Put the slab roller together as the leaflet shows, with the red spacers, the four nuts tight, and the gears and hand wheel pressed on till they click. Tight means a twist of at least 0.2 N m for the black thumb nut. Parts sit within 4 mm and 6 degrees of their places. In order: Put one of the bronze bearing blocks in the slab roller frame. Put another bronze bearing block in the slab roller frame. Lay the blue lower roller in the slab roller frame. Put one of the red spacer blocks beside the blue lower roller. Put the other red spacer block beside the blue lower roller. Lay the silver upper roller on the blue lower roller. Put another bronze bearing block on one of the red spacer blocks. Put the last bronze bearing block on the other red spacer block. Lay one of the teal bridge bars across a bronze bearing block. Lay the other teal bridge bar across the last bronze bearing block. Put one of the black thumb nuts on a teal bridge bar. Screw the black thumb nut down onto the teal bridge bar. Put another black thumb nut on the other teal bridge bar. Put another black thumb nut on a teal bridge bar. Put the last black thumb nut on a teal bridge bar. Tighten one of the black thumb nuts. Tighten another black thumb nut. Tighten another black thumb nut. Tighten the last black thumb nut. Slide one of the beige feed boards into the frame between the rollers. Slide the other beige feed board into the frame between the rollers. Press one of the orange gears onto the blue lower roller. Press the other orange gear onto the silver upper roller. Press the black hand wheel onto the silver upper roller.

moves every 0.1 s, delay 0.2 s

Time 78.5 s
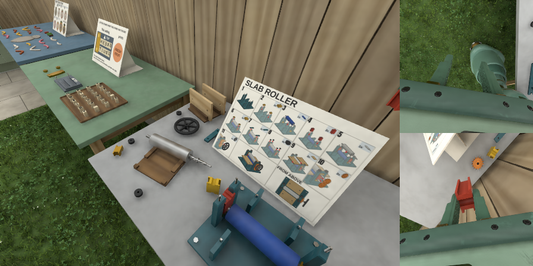C543 R620558342501600500495500600025e626522272 L390570279499600499596501527050e362539218 E494543

R436500491500554502500
R438501490500549502500
R442502491499540501500
R456501493499526501500
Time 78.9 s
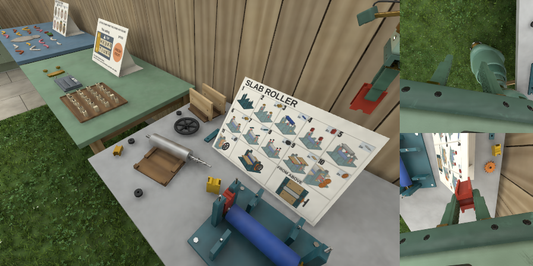C543 R590558338501600501571499571025e624524277 L390570279499600499596501527050e363539218 E494543

R471500496500513501500
R486500498500505501500
hold
hold
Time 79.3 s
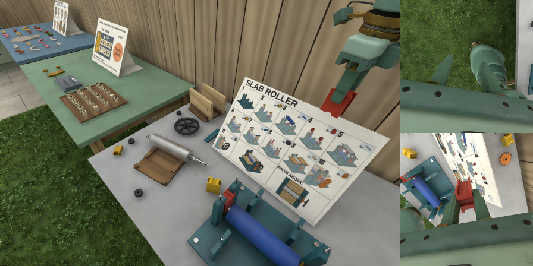C543 R577558336500600500586499551025e620525282 L390570279499600499596501527050e363539218 E494543

hold
B501501497
B503505486
B506511469
B509516453
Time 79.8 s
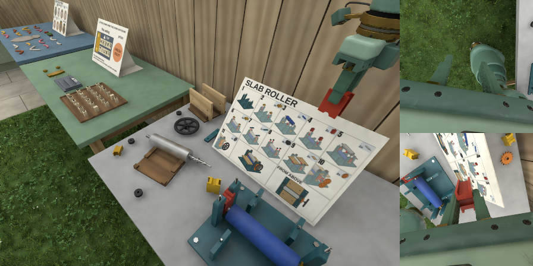C543 R577558336500600500586500551025e620525281 L390570279499600500596501527050e362539219 E494543

B512520441
B514523433
B515525428
B515525427
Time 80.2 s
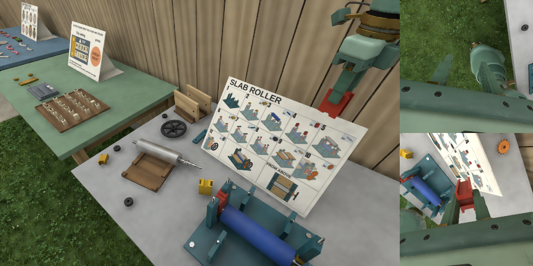C543 R577558336500600500586500551025e620525282 L390570279499600500596501527050e363539218 E494543

B514524431
B512521440
B509517452
B506512467
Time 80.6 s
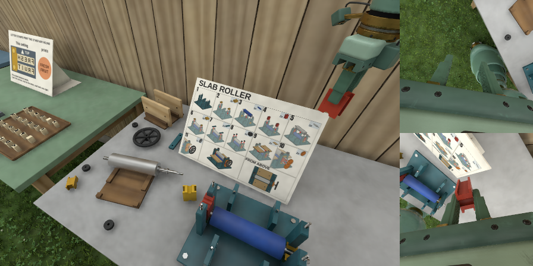C543 R577558336500600500586500551025e620525282 L390570279499600499596501527050e363539217 E494543

B503506483
B502504489
B501508481
B501514465
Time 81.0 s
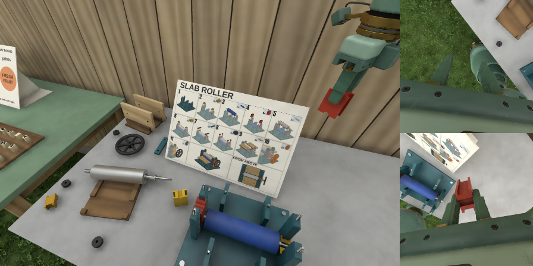C543 R577558336500600500586500551025e620525282 L390570279500600499596501527050e363539217 E494543

B501520451
B502524439
B503527431
B504528428
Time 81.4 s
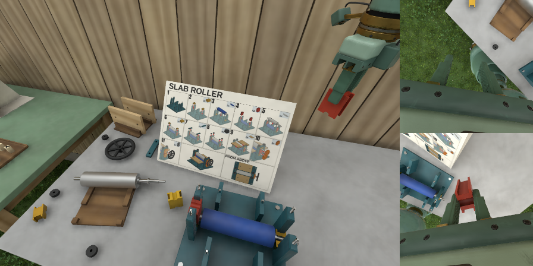C543 R577558336500600500586500551025e620525282 L390570279499600499596501527050e363539217 E494543

B503528429
B503526434
B502523443
B501518456
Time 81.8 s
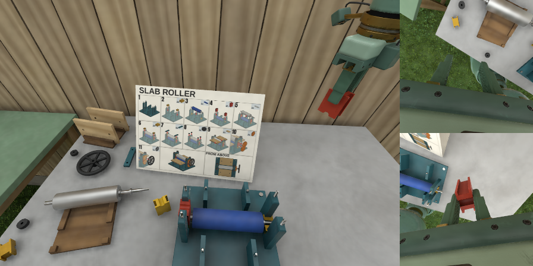C543 R577558336500600500586500551025e621525279 L390570279499600499596501527050e362539221 E494543

B501511472
B500505487
B499505488
B497509477
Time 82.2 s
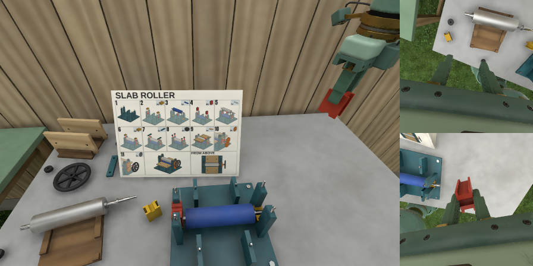C543 R577558336500600500586500551025e620525282 L390570279500600499596501527050e363539218 E494543

B495515461
B493520447
B492524436
R500499499 B491527430
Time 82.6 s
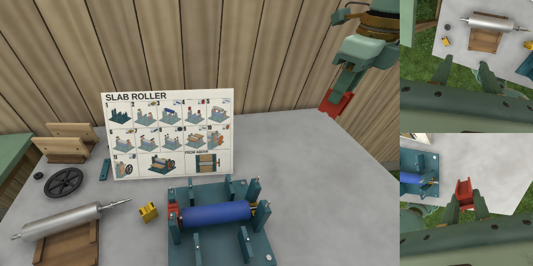C543 R577558336500600500586500551025e620525278 L390570279499600499596501527050e362539220 E494543

B491528427
B491527429
B492525436
B493521446
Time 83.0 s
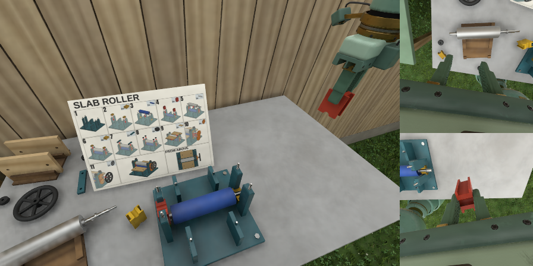C543 R577558336500600500586500551025e620525282 L390570279499600499596501527050e363539218 E494543

B495515459
B496509475
hold
hold
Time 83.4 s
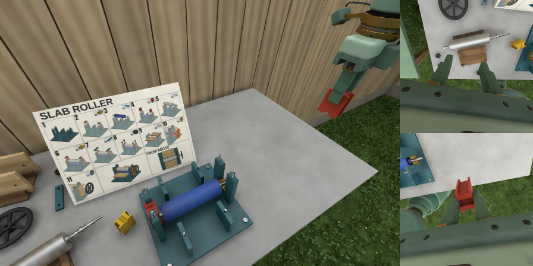C543 R577558336500600500586500551025e620525282 L390570279500600499596501527050e363539218 E494543

hold
hold
hold
hold
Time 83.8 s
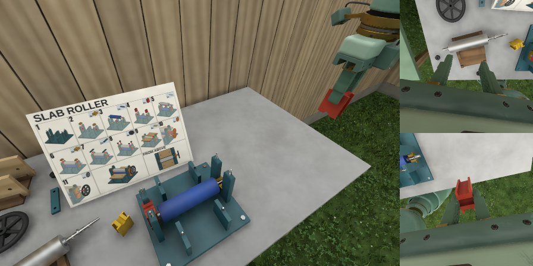C543 R577558336500600500586500551025e620525282 L390570279499600499596501527050e363539217 E494543

R491501497
R480504495
R468509494
R458514493
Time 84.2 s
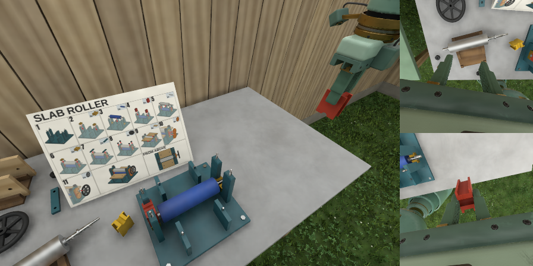C543 R573559335500600500586500551025e619525283 L390570279499600499596501527050e362539217 E494543

R449517492
R444520491
R442522491
R441524491
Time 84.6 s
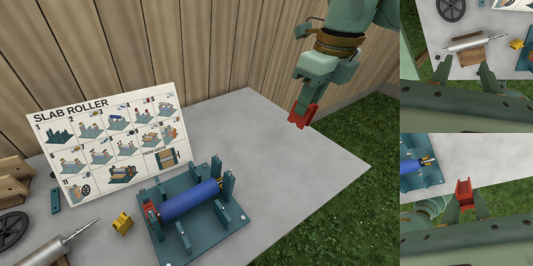C543 R556565332501600500586499551025e614527289 L390570279499600499596501527050e363539217 E494543

R442526491
R444527491
R451527492
R460526494
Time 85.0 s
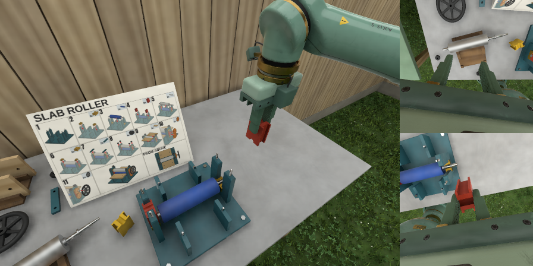C543 R532575329501600500586500551025e600533300 L390570279499600499596501527050e363539217 E494543

R474522496
R486517498e489515504
R495509499e495510502
hold
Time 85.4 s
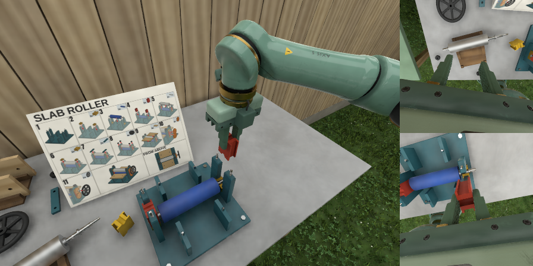C543 R517586326500600500586500551025e587541307 L390570279499600499596501527050e363539217 E494543

hold
hold
hold
hold
R501500499
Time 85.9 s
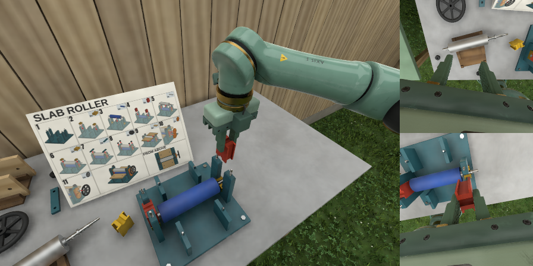C543 R517586326500600500586500551025e586542307 L390570279499600499596501527050e363539217 E494543

hold
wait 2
R501510500499501499500
R501519501499502499500
R501523501
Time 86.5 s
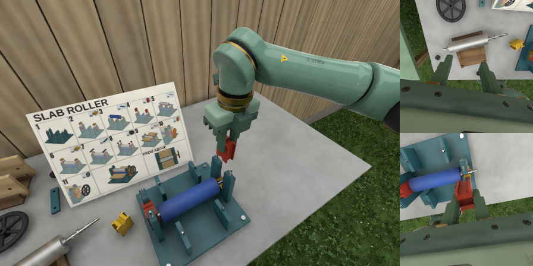C543 R517587326500600500586500551025e586543307 L390570279499600499596501527050e363539217 E494543

R501519501
R501511499
R500503499500500500500
hold
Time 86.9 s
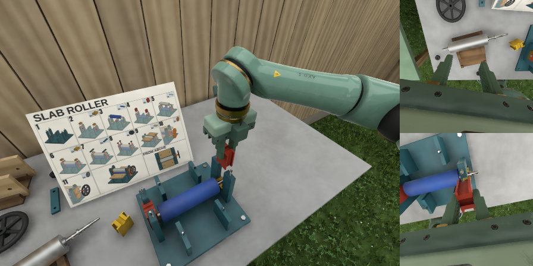C543 R518595326501600499587500549025e586547307 L390570279499600499596501527050e363539217 E494543

hold
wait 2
R500501500500501500500
R500504500
R500505500
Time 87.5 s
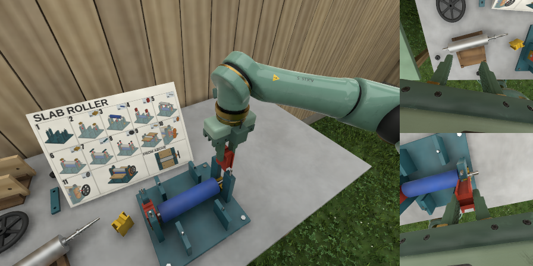C543 R517596326501600499587500549025e586547307 L390570279499600499596501527050e363539217 E494543

R500505500
R500505500
R500505499
R500505499
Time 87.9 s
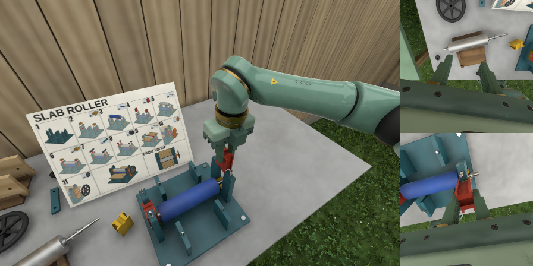C543 R517598327501600499587500548025e586549307 L390570279499600499596501527050e363539217 E494543

R500505500
hold
hold
hold
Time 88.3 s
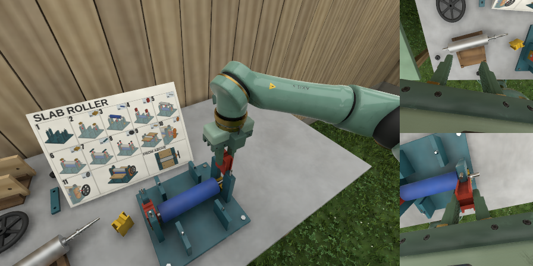C543 R517600326501600499587500548025e586550307 L390570279499600499596501527050e363539217 E494543

R500508499
R501518499
R501523499
R501523500
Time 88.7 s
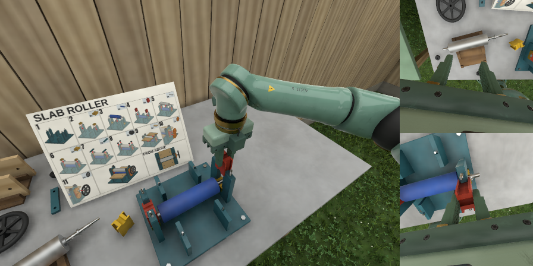C543 R517604326501600499587500549025e586552306 L390570279499600500596501527050e363539218 E494543

R500523500
R500522499
R500518499501500500500
R500513500
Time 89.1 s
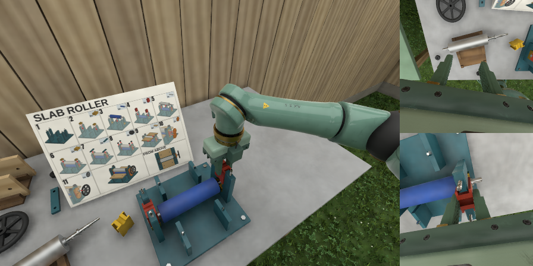C543 R517614326501600499588500548025e586558305 L390570279499600499596501527050e363539217 E494543

R501507499
hold
hold
R500500500500500500540 L502510496500491500526
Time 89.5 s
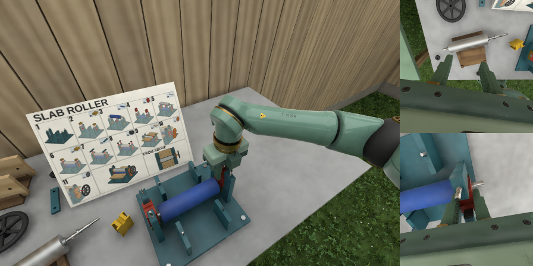C543 R517617326501600500587500549025e586560305 L390570279499600499596501527050e363539217 E494543

R500498500500500500540 L503521492500480500500
R500487499500500500530 L503529489500466500500
R500473499 L502531489501456500500
R501462499 L502531490501451500500
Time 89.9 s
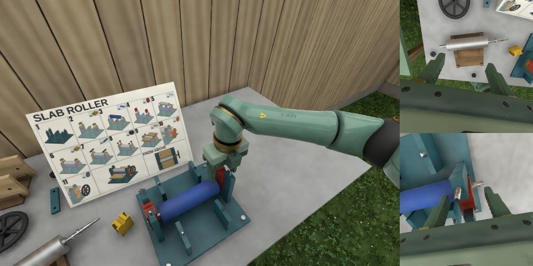C543 R517616326501600499587500548076e586559305 L391577276499600499585501552076e363541213 E494543

R505455498e504477502 L502529491501450500500
R519453494 L503528491500449499500e501503488
R534455489 L503528491500449499500e502504489
R547461484 L503528492501449500500e502503490
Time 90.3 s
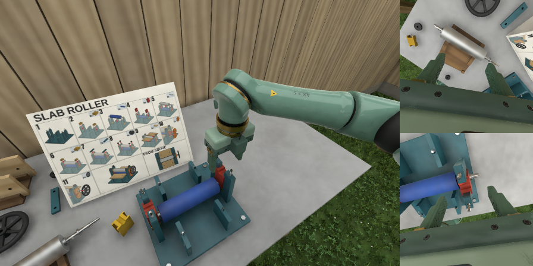C543 R521599325500600500587500548076e590550305 L392590273500600499529501596076e364542207 E494543

R554468482 L503529492501450500500e502501491
R559475481 L502530493500452499500e501501494
R560478480 L502530493500457499500
R561481480499500500500 L501526495500469500500
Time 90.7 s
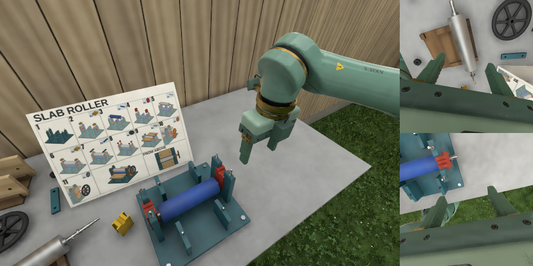C543 R542585319500600500587500549076e609542295 L393603270500600500459500591076e364543204 E494543

R561483480 L501520497500481500500
R562485480 L501511499501491500500
R562486479
R562487479
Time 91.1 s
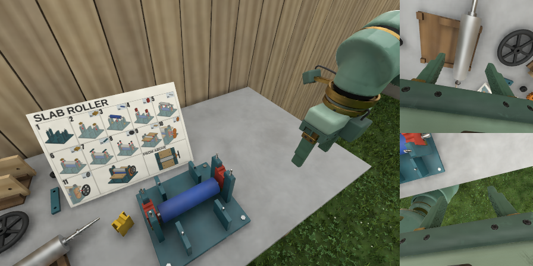C543 R567577311500600500587500548076e628538274 L393612268500600500432500573076e364543204 E494543

R561487480
R553489483500500500500
R543491486
R530494490
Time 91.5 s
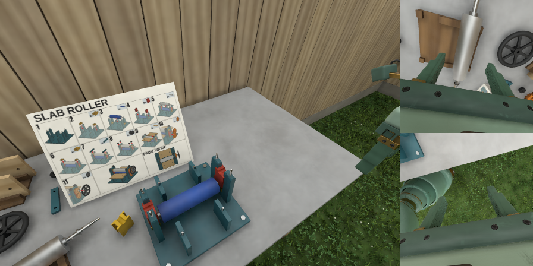C543 R588572304499600500587500549076e636538256 L393612268500600500432500573076e364543203 E494543

R519496494
hold
R503499500
R501500500
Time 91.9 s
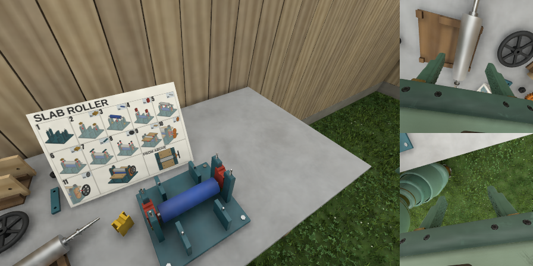C543 R600570300499600500587501549076e639539244 L393611268500600500432500573076e365543203 E494543

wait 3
L500500500
L500500501
hold
L500500500
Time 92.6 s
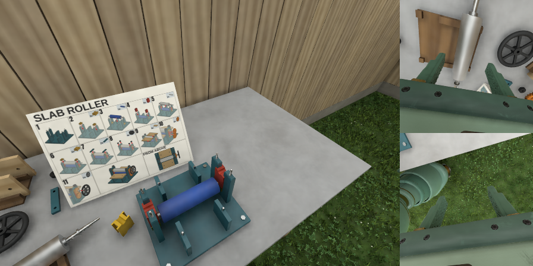C543 R600570300500600500587500549076e639539244 L393612268500600500432500573076e364543204 E494543

hold
hold
L503511501
L506523503499500500500
L506531504
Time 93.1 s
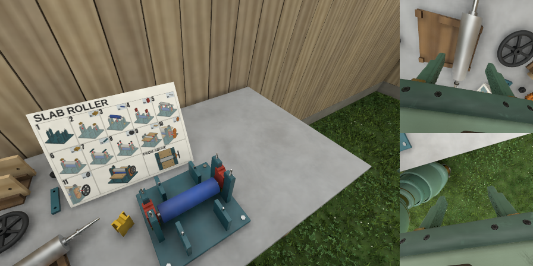C543 R600570300500600500587500549076e639539244 L394613269500600500432500573076e364543205 E494543

L505533504
L503535502
L502534501
L501528500
